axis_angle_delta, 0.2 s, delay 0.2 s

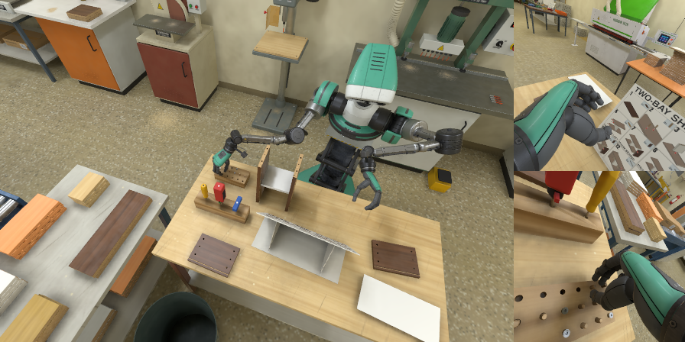R 689 -489 74, 0 0 -100, 92 -39 0, 14, tips 15 32 124, 24 62 125, 6 61 125, -10 40 66, -21 39 60. L 622 194 276, 80 -15 -58, -24 -97 -9, 42, tips 15 -18 124, 21 -75 126, 3 -75 125, -13 -76 122, -28 -78 109. Base. Camera 1331 88 1209, -52 -30 -80, -53 85 3

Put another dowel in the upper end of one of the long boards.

right position: 0.2 -0.1 -1.3; rotation: -0.56 -0.82 -0.10 0.2; gripper: 1.4; thumb: 0.0 0.0 -0.1; index: 0.0 0.0 0.0; middle: 0.0 0.0 0.0; ring: 0.0 0.0 0.0; little: 0.0 0.0 -0.1
left position: 0.0 0.0 0.0; gripper: 4.2; thumb: 0.0 0.1 0.0; index: 0.0 0.0 0.0; middle: 0.0 -0.1 0.0; ring: 0.0 0.1 0.0; little: 0.0 0.1 0.0
base: 0.0 0.0 0.0
